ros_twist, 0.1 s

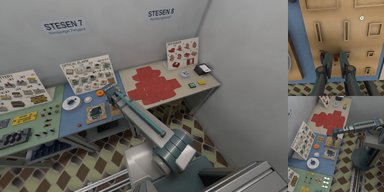R 549 215 38, 0 0 -100, -3 -100 0, 16. Base. Camera 24 144 830, 55 -21 -81, -35 -94 0

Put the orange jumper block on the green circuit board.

twist: {linear: {x: 0.003, y: -0.002, z: -0.015}, angular: {x: 0.00, y: 0.00, z: 0.00}}
gripper: {position: 0.016}
cmd_vel: {linear: {x: 0.000, y: 0.000}, angular: {z: 0.00}}
